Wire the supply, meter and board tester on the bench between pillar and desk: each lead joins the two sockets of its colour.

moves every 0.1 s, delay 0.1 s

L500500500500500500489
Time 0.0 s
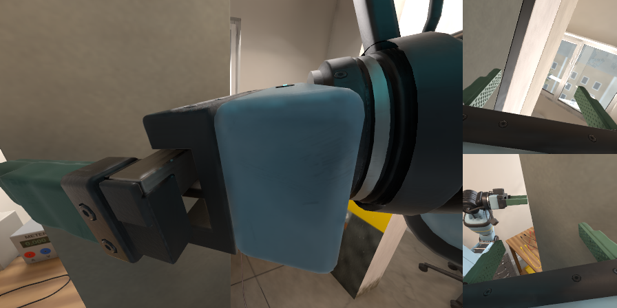C521 R479509281407512535534492594110e588545288 L402513295523512597403512521110e357576233 E503520

R506501500499500500500
R516503501498500501500 L500500500500500500479
R531509503496500503500
R546517505493500504500 L501500500500500500489
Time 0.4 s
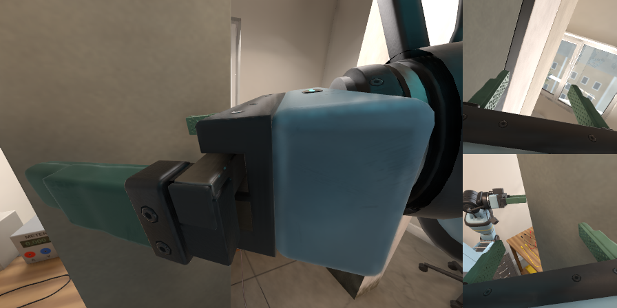C521 R485510281407512535534494594110e591547287 L402513295523512597403512521088e357576233 E503520

R552525509492501506500
R549532514492502508500 L500500500500500500489
R540537522493503512500e548553451 L500500500
R531540531494505515500e545542444 L500500500500500500489
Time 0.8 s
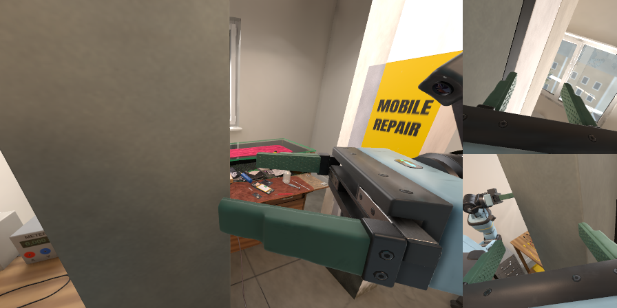C521 R505522286407505536536509593110e612565274 L401513295523512597403512522066e357577233 E503520

R526542535495507517500e536531445
R523544535496509517500e524529452 L500500500500500500490
R521545529497510515500e510535460
R519544521498511513500e499543463
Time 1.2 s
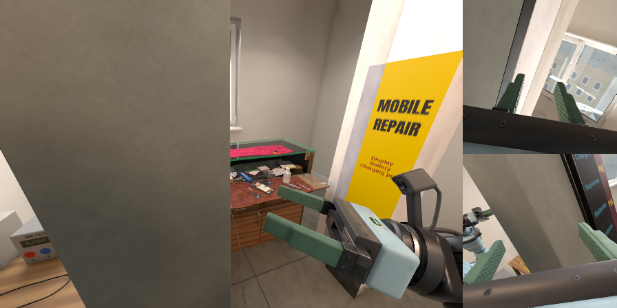C521 R517541300413486547542525587110e628581251 L402513295523512597403512522045e357577233 E503520

R518541515499511511500e491547463 L499500500500500500489
R518540508499511509500e487547459
R518539502500511508500e484544455
R518538497501510508500e481541450
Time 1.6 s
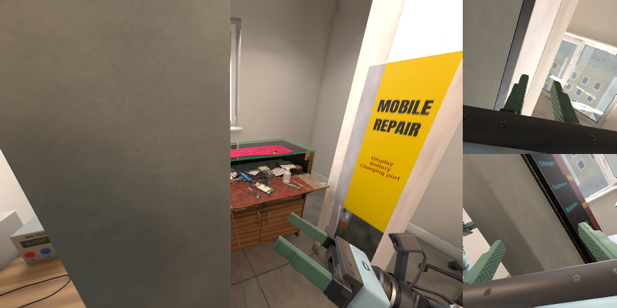C521 R525559305425473560551534579110e626600234 L401513295523512597403512522034e357577233 E503520

R518535491501510507500e477537444
R519533485501509506500e474531439
R519530479502508506500
R519525471503508507500
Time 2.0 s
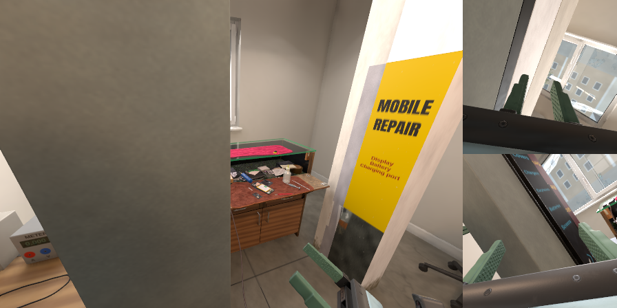C521 R533574300437465569558538572110e616616210 L401513295523512597403512522034e357577233 E503520

R519521465504507508500e469505427
R516514468504505507500e472499439
R511508474502503505500e480495457
R506503485501501503500
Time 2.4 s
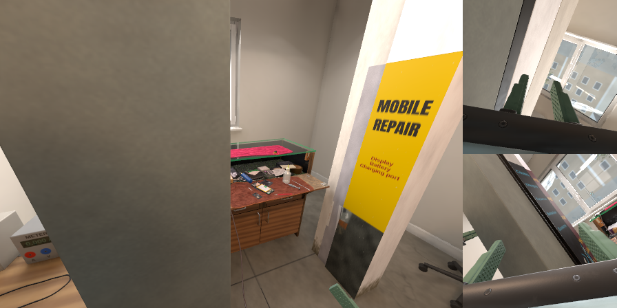C521 R541582286447455572560540569110e604619181 L401513295523512597403512522034e357577233 E503520

hold
hold
hold
E501501
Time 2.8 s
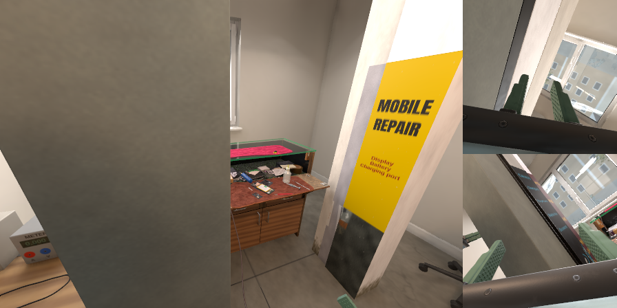C521 R542582284448454572560541569110e602618175 L401513295523512597403512522034e357577233 E503520

E514511
E541531
E571553
E587566
E582562
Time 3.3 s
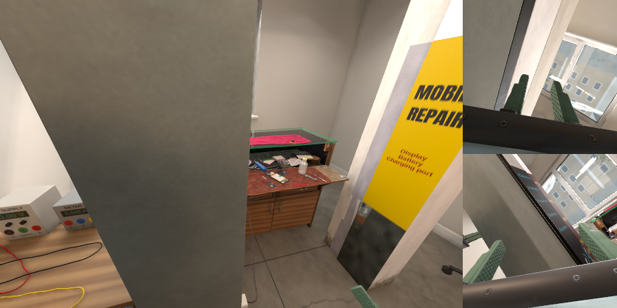C527 R550580277459454579569541560110e594615161 L412510308537512592407512535034e359574253 E511526

E555542
hold
hold
hold
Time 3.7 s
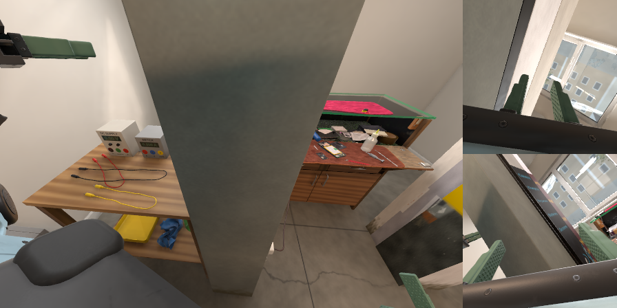C539 R562575263483454587583541538110e571610139 L439506331561512578421512560034e373569293 E527539

hold
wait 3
B499502500
B498507501
B496512502
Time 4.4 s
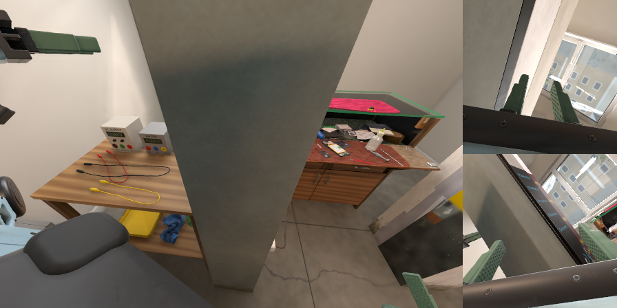C540 R562575262484454587583541537110e570610138 L440505332562512578422512561034e373569295 E528539

B493517503
B491521504
B490525505
B489528505
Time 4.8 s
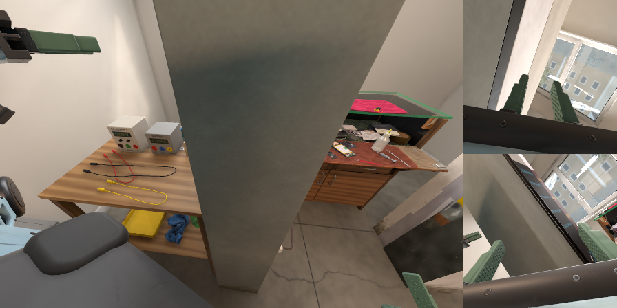C540 R562575262484454587583541537110e570610138 L440505332562512578422512561034e373569294 E528539

B488531505
B488533506
B487535506
L501500500 B486537506
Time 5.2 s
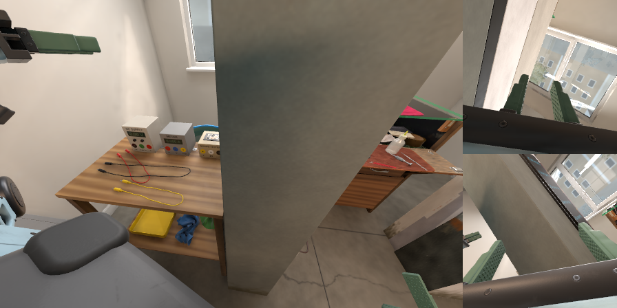C540 R562575262484454587583541537110e570610138 L440505332562512578422512561034e373569295 E528539

B486536506
B486535507
B487534507
B488532506
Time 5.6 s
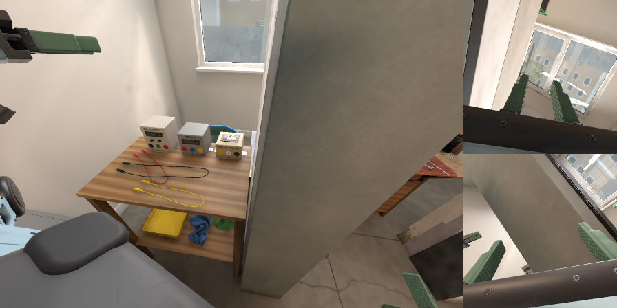C540 R562575262484454587583541537110e571610138 L440505332562512578422512561034e373569294 E528539

R500500500 B488530505
B489527504
B491523504
B493518503
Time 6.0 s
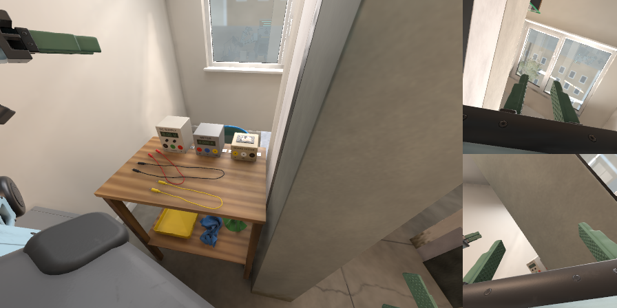C540 R562575262484454587583541537110e571610138 L440505332562512578422512561034e374569294 E528539

B495514503
B497510502
hold
hold
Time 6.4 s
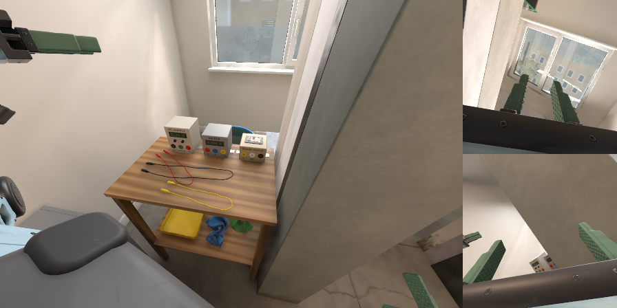C540 R562575262484454587583541537110e570610138 L440505332562512578422512561034e373569295 E528539

hold
hold
hold
hold
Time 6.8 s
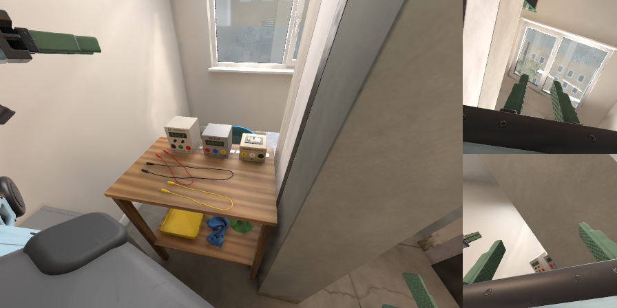C540 R562575262484454587583541537110e570610138 L440505332562512578422512561034e373569295 E528539

hold
hold
hold
L501502501500500501500
L502504503499500502500
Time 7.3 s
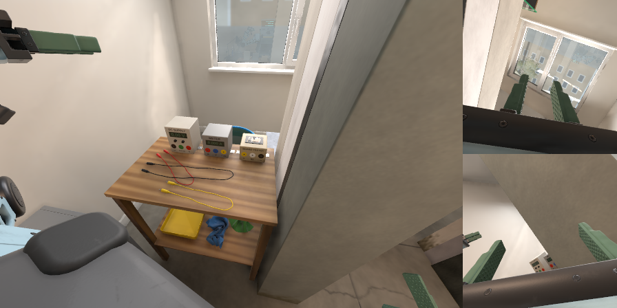C540 R562575262484454587583541537110e570610138 L440505332562512578422512561034e373569295 E528539

L504506505499501503500
L505508507499501505500e503500504
L506510508498501506500e503499505
L507513510498501507500e503499504
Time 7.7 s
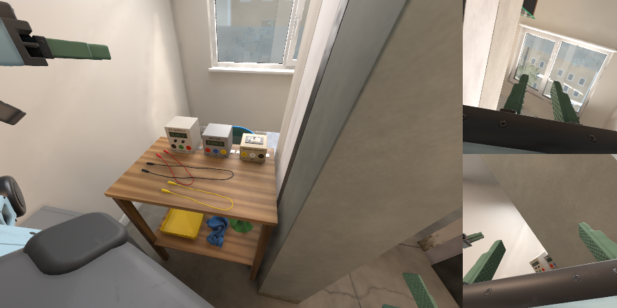C540 R562575262484454587583541537110e570610138 L442509334562517577422508562034e374569295 E528539

L508516511498502509500e503499504
L509518511497502510500e502498504
L510520512497502511500e503497505
L511523513497503512500e504498505
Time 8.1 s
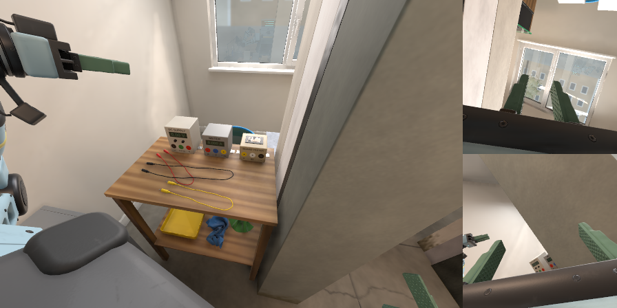C540 R562575262484454587583541537110e570610138 L446516339561528574423500563034e375568297 E528539

L512526514496504513500e503499505
L511528513496504514500e504498506
L511531512496504516500e504498506
L511533512496505516500e505497506
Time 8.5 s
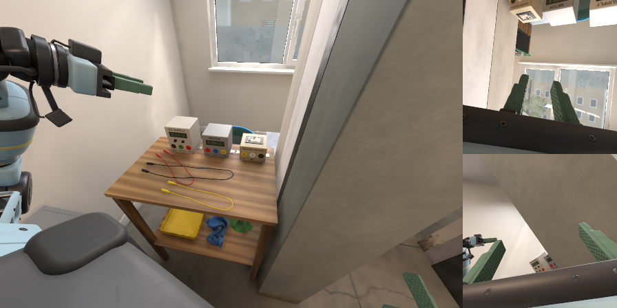C540 R562575262484454587583541537110e570610138 L451528345557545569428488568034e376567299 E528539

L510535511496506517500e505498506
L509537510496506518500e504497506
L508538509495507518500e503496505
L506540507495507519500e504497505
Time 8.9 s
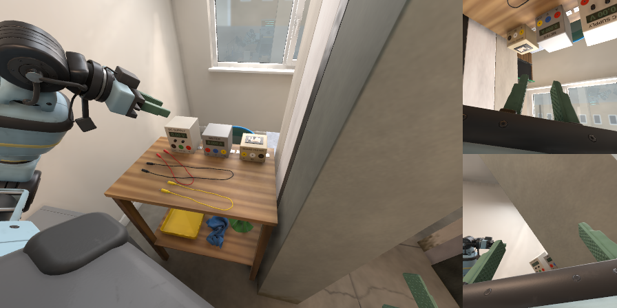C540 R562574262484454587583541537110e570610138 L455544350548563561439474575034e378566302 E528539

L504541506495508519500e506498506
L503542504494509519500e504498505
L500542503494509520500e503497505
L497540501495509519500e505497505
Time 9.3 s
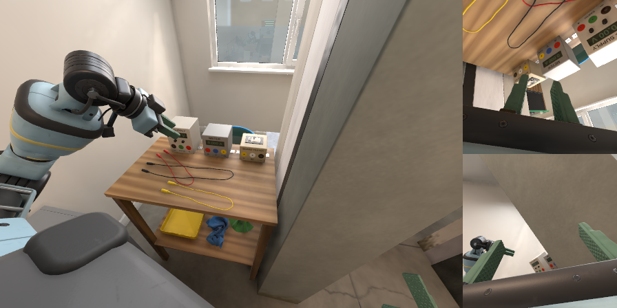C540 R562575262484454587583541537110e570610138 L457562352534580549459466584034e380565304 E528539

L495540500494509519500e503498504
L493539499494509519500e503497504
L491538497493509519500e503497504
L489536496493509518500e502498503
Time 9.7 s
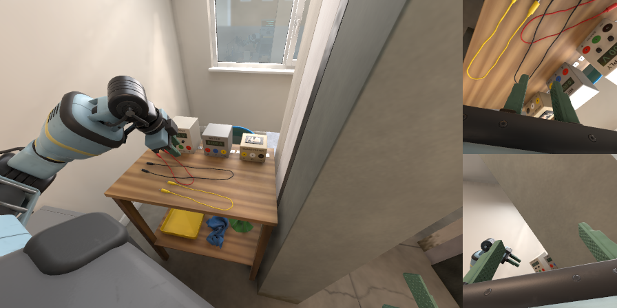C540 R562574262484454587583541537110e570610138 L454580352514591538482465592034e382564306 E528539

L488534496493509517500e502498503
L486532495493509516500e502499502
L485529495493509516500e501498502
L485526494493508515500e501498502
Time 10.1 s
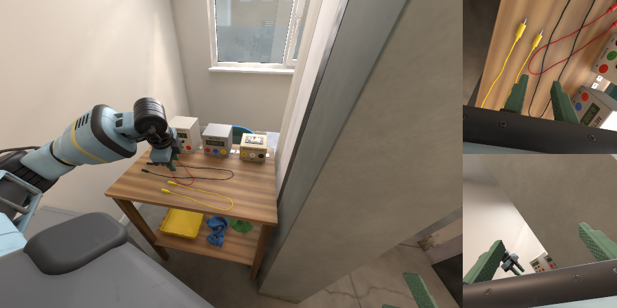C540 R562574262484454587583541537110e570610138 L449595350494596527503473596034e383563307 E528539

L485524494493507514500e501499502
L485521494493507512500e502498502
L485519494494507511500e501498501
L486516495495506510500e501498501
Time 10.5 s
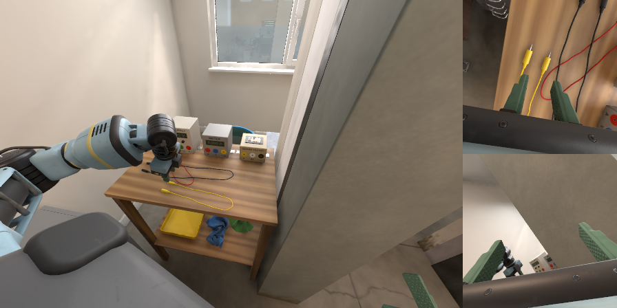C540 R562575262484454587583541537110e570610138 L442605348477596519519486597034e384562308 E528539

L487514495495505509500e501499501
L488511496496504508500e501499501
L490509496496503507500e501499501
L492507497497502505500
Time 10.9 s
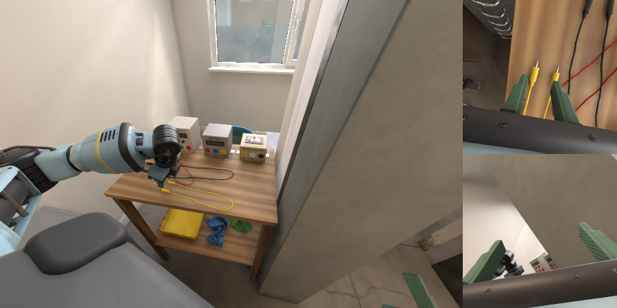C540 R562575262484454587583541537110e570610138 L436611346465593514527496596034e384562309 E528539

L494505498498502503500
L496503499498502502500
L498501499
L500501500500500501500
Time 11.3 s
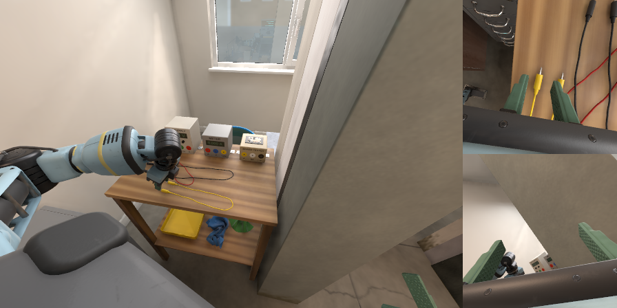C540 R562575262484454587583541537110e570610138 L434613345462592512530500595034e384562309 E528539

hold
L500500500
hold
L500504500500500500492
L501511500
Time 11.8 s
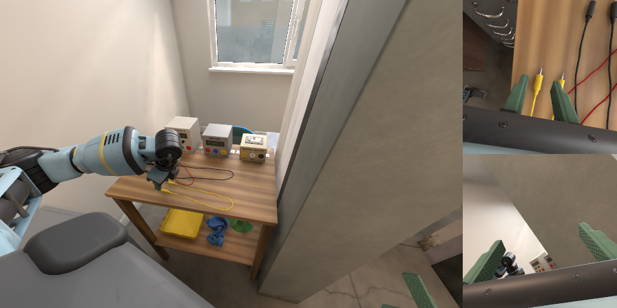C540 R562575262484454587583541537110e570610138 L434614345461591512530500595034e384562309 E528539

L502518500500501499500
L502521500
L501520500
L501516500
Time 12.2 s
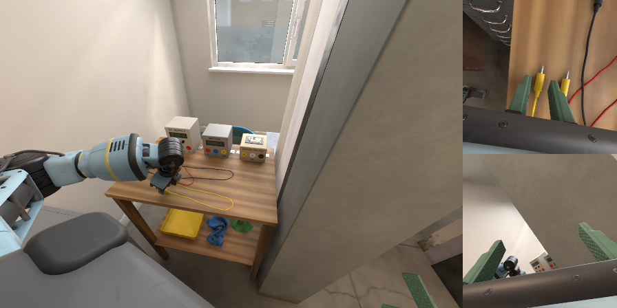C540 R562575262484454587583541537110e570610138 L434621345462592513531500595026e385564309 E528539

L500510500
hold
hold
L500502500500500500474
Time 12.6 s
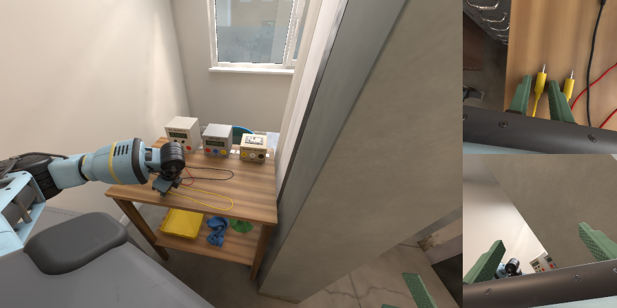C540 R562575262484454587583541537110e570610138 L435625345462591513531500595026e385566309 E528539

hold
L500502500500500500500
hold
hold
hold
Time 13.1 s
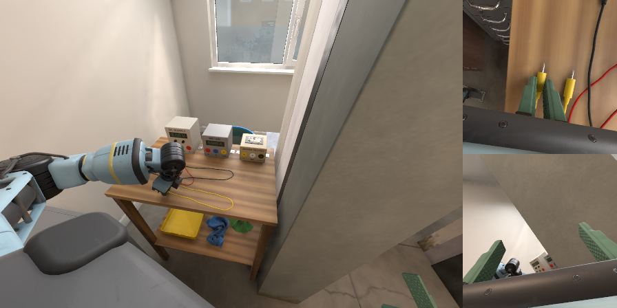C540 R562575262484454587583541537110e570610138 L435625345461591512531500595011e385566309 E528539

L501492502500502500500
L504482504500505500500
L510473508500510499500
L517470511501515499500
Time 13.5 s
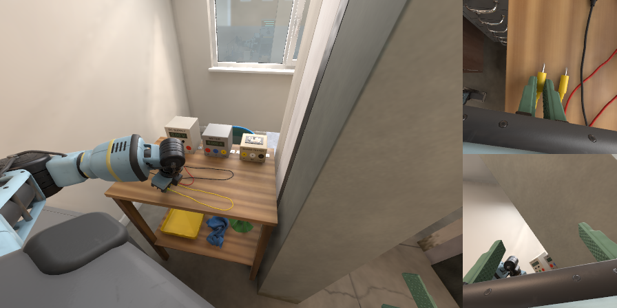C540 R562575262484454587583541537110e570610138 L436619346463592515536500593011e385565309 E528539

L526478516501521499500
L534488521501526499500
L539496525501529499500e520501514
L542499526501531498500
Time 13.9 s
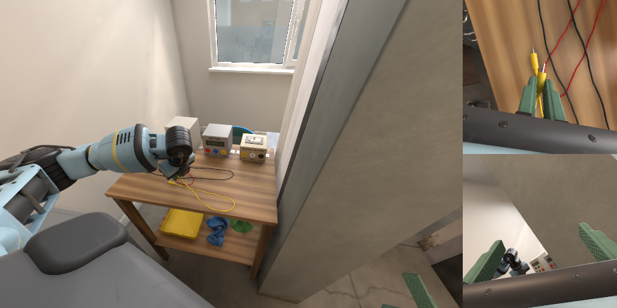C540 R562575262484454587583541537110e570610138 L449611354471592527566498575011e391564313 E528539

L544499526501532498500
L544500525501532498500
L544500525502532498500
L544500525502532498500
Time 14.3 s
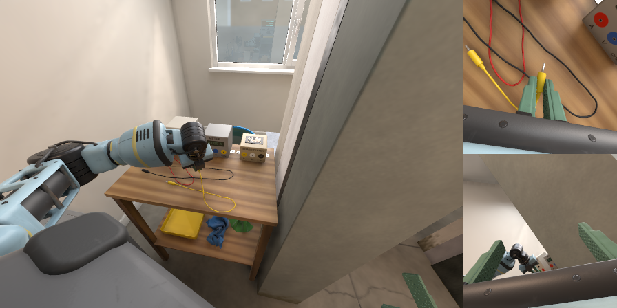C540 R562575262484454587583541537110e570610138 L468611365490592538593495536011e400565318 E528539

L539501523501529498500
L533502522501525498500
L525506522500520498500
L517510523500515499500
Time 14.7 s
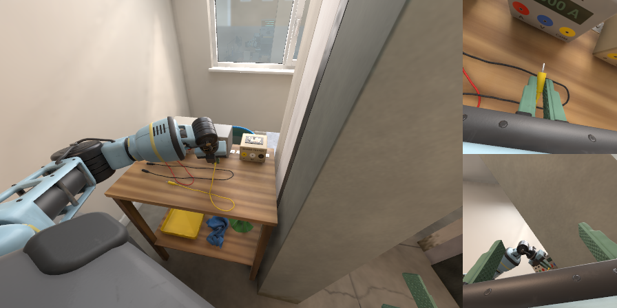C540 R562575262484454587583541537110e570610138 L484612376509591540600493495011e409566322 E528539

L510510520500510499500
L504509515501506500500
L501505508501503500500
hold
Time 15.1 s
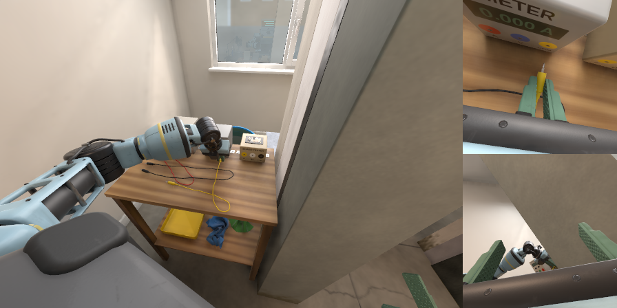C540 R562575262484454587583541537110e570610138 L488616383514591538598492482011e414567323 E528539

hold
hold
L500500505499500500500
L501500509
L502500510
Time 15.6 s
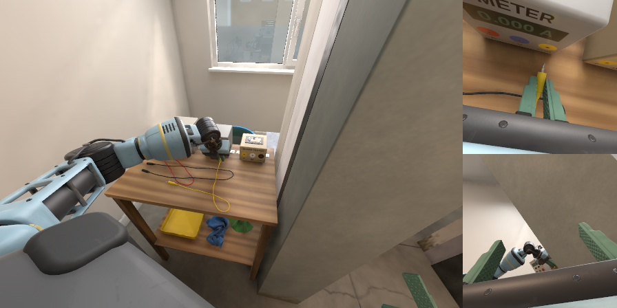C540 R562575262484454587583541537110e570610138 L488616385515591538598492481011e414567324 E528539

L502500510
L502500509
L502500509
L501500510
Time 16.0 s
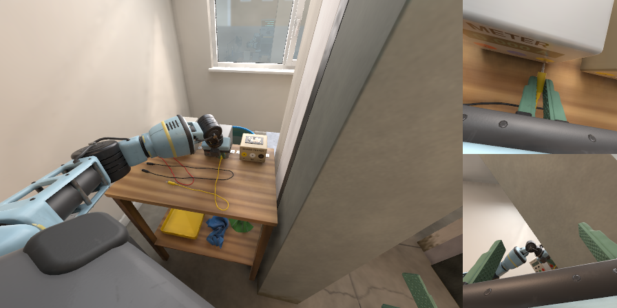C540 R562575262484454587583541537110e570610138 L489616389515591538598492481011e417567325 E528539

L502499512
L502499513
L502499513500499500500
L502500511
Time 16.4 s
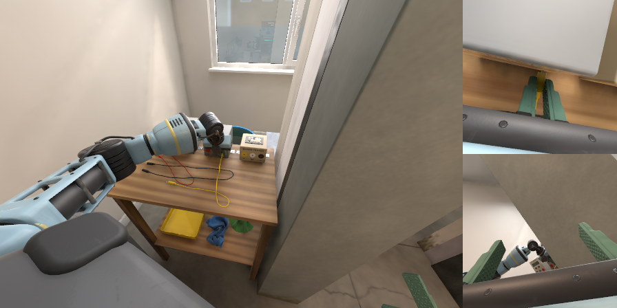C540 R562575262484454587583541537110e570610138 L490616393515592536598492481011e421567326 E528539

hold
L501500509
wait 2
L500500504
L499500500
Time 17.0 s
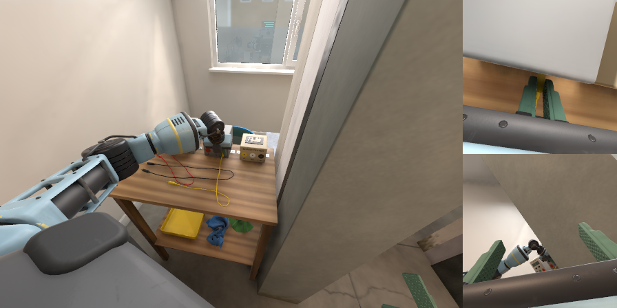C539 R562575262484454587583541537110e570610138 L490616394514593535598492482011e423567326 E528539

L499499499
L500499499
L500499499
hold
L500499499500500500523
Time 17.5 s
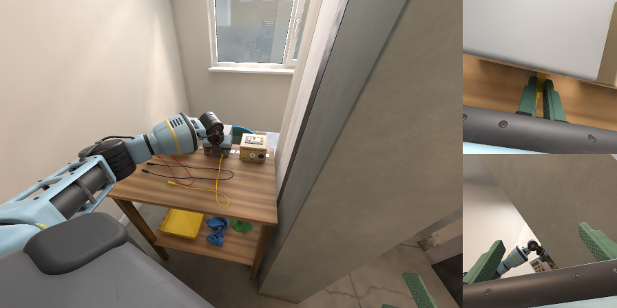C540 R562575262484454587583541537110e570610138 L490616393515592537598492482011e421567325 E528539

hold
hold
hold
hold
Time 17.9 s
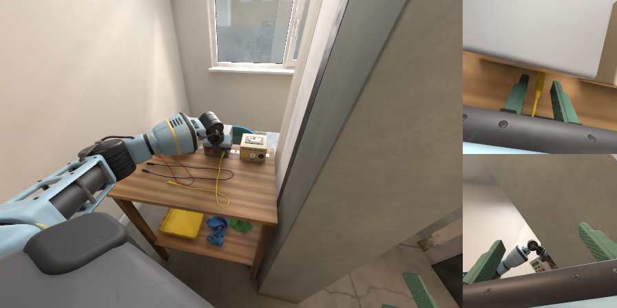C540 R562575262484454587583541537110e570610138 L490616393515592537598492482034e421567325 E528539

hold
L499492494
L496483488
L490477481500495500500
L483479477500488501500
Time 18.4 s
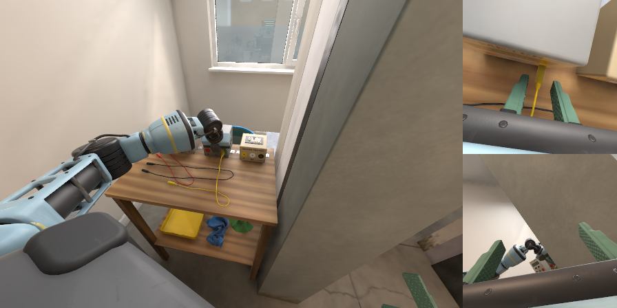C540 R562575262484454587583541537110e570610138 L488611389514592537598492483034e418565325 E528539

L475486478500480502500
L469495480499474502500
L465500480499470501500
L462500479499467502500
